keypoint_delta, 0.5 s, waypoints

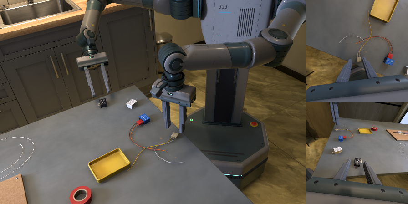R -269 631 935, 25 61 -75, -95 0 -32, 52. L 28 618 677, 0 100 1, -88 0 48, 42. Camera 679, -5 60 80, 100 8 0

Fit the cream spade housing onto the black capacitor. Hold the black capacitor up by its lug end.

R500500500500500500500500500 L491519502500501498500500497
